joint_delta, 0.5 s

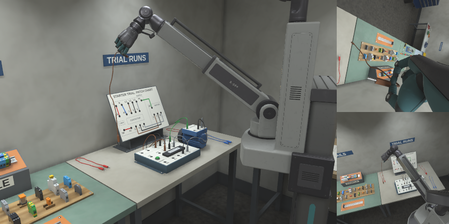R joints -13 127 263 26 -92 -108, 733 227 607, 73 0 -69, -30 90 -31, 0, tips 18 41 103, 23 51 102, 7 32 70, -8 29 64, -17 31 57. Torso joints 704. Base. Camera -52 1342 667, 41 -88 -26, -91 -42 -1

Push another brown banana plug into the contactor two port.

R484494512503498500500t500503499i498498498m500501505r499501503l501500504 B500500500
